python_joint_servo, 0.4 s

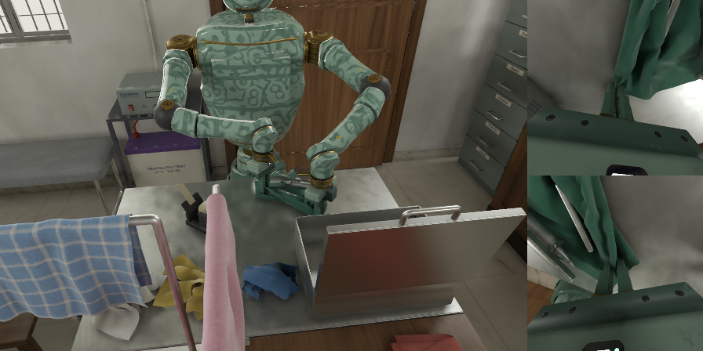R joints 82 7 -96 91 103 -100 67, 428 28 21, 1 -1 -100, 76 -65 1, 9. L joints 91 30 -105 76 111 -83 -55, 562 192 14, 0 1 -100, -79 61 1, 4. Torso joints 291. Base. Camera 1381 25 769, -81 0 -59, 3 100 -3
right.servo_j([1.436, 0.127, -1.671, 1.586, 1.801, -1.742, 1.172])
right.gripper.move(0.009)
left.servo_j([1.597, 0.516, -1.838, 1.334, 1.939, -1.455, -0.959])
left.gripper.move(0.004)
torso.move(0.291)
base.move(0.000, 0.000, 0.000)

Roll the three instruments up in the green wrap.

right.gripper.move(0.010)
left.servo_j([1.597, 0.517, -1.837, 1.333, 1.939, -1.455, -0.960])
left.gripper.move(0.010)
